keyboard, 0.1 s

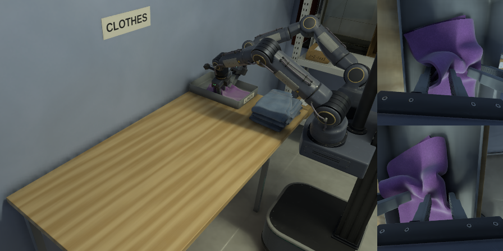R 261 803 1651, -36 91 -22, 50 39 77, 34. L 201 801 1575, 12 90 42, 61 -40 69, 34. Base. Camera 842, 2 55 84, 100 -3 0

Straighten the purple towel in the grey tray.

R> d1 w1 i1 l1 L> a1 s2 k1 j1
